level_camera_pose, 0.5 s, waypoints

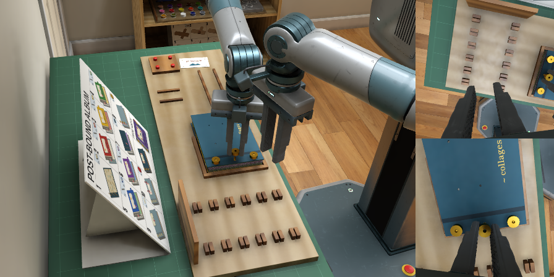R 94 840 912, 0 100 0, 100 0 -8, 19. L 151 679 737, 0 100 0, -54 0 84, 29. Base. Camera 924, 2 66 75, 100 -3 0
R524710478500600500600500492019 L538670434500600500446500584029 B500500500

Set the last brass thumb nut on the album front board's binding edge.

R524715478500600500600500495000
